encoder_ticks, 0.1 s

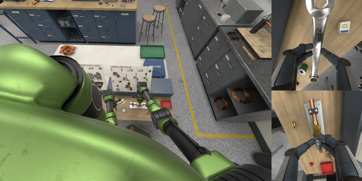R joints -46 32 39 16 -107 24, 391 147 906, 0 1 -100, 93 37 1, 6, tips 0 -12 144, 12 10 145, -12 11 146. L joints 44 -18 97 5 -110 11, 240 371 874, 8 14 -99, -58 -80 -16, 16, tips 0 17 145, 12 -17 146, -12 -16 146. Torso joints 832. Base. Head 29 63. Camera 87 32 1818, 40 21 -89, 48 -88 0
1522,2411,2495,2234,826,2325,6,0,-12,144,12,10,145,-12,11,146,2550,1847,3154,2103,797,2168,16,0,17,145,12,-17,146,-12,-16,146,832,0,0,2048,2372,2766

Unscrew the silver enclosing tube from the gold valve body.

1542,2383,2544,2330,857,2485,9,0,-14,144,12,13,145,-12,14,146,2550,1846,3157,2103,796,2168,2,0,-11,130,12,5,136,-12,7,135,832,0,0,2048,2372,2766
